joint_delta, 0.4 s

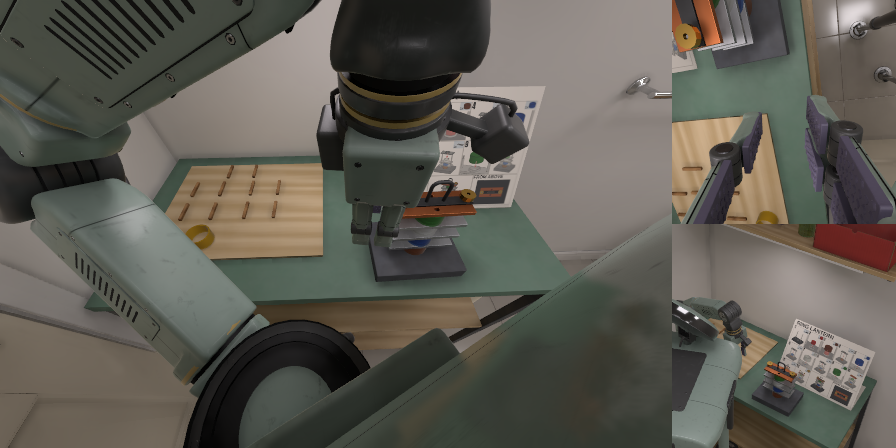R joints -29 113 26 130 38 111 -1, 354 -150 276, 14 -15 -98, -81 56 -20, 33. Torso joints 619. Base. Head -27 52. Camera 223 -34 482, 55 -28 -79, -45 -89 0

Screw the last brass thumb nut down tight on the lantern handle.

R491496489504493507503500 B500500500
